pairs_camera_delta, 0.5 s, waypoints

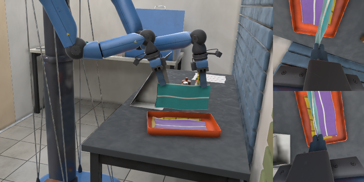R 123 -39 1369, 34 91 26, -4 29 -96, 2. L 315 -29 1364, 17 95 28, 5 -29 96, 2. Base. Camera 568, 4 -96 -29

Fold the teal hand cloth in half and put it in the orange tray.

R: position x=-4 y=+9 z=-13 rotation rx=+0.0 ry=-0.1 rz=+0.0 grip=-2 | L: position x=-3 y=+7 z=-14 rotation rx=+0.0 ry=-0.5 rz=-0.1 grip=-1 | base forward=+0 left=+0 turn_left=+0.0
